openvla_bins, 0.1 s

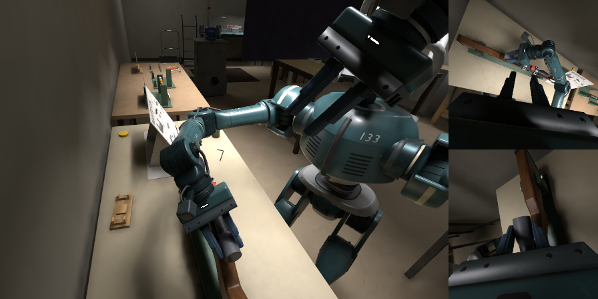R 9 199 451, 46 88 11, -88 47 -5, 35. L 111 -44 299, -56 63 53, -42 -77 48, 30. Base. Camera 629, 7 -83 -55

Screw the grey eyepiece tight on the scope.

129 128 128 116 110 155 0 128 128 128 128 128 128 70 128 128 128
